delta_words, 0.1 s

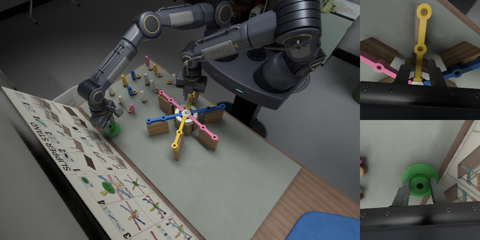R -313 769 491, 0 100 0, -30 0 -96, 36. L 33 685 573, 0 100 0, 95 0 -30, 32. Base. Camera 817, -2 83 56, 100 2 0

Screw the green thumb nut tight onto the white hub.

R right 18 up 49 away 1 ccw 7 close 36 L right 13 up 40 near 14 ccw 8 B500500500
